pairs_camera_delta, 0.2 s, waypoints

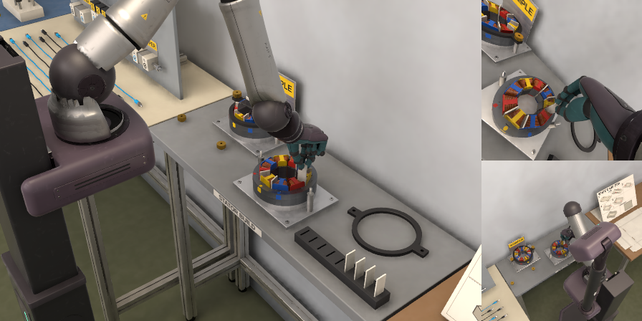R 144 5 1417, 9 79 61, 66 -50 55, 0, tips 15 40 124, 23 54 125, 6 53 125, -10 43 56, -22 42 51. Base. Camera 1806, -2 -81 -58

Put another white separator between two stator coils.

position x=+1 y=+18 z=+12 rotation rx=+0.0 ry=+0.1 rz=-0.1 thumb thumb_x=+1 thumb_y=+13 thumb_z=-5 index index_x=-1 index_y=-6 index_z=-2 middle middle_x=+0 middle_y=-6 middle_z=-3 ring ring_x=+0 ring_y=+0 ring_z=+0 little little_x=+0 little_y=+0 little_z=+0 | base forward=+0 left=+0 turn_left=+0.0
